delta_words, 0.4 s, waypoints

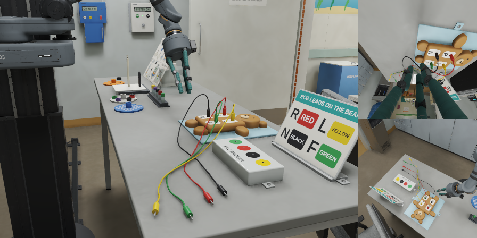R 27 235 1124, 20 83 -52, 42 41 81, 24. Base. Camera 1232, 0 30 95, 100 0 0

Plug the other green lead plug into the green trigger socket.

R left 48 up 6 near 25 tipnear 9 ccw 18 tipleft 16
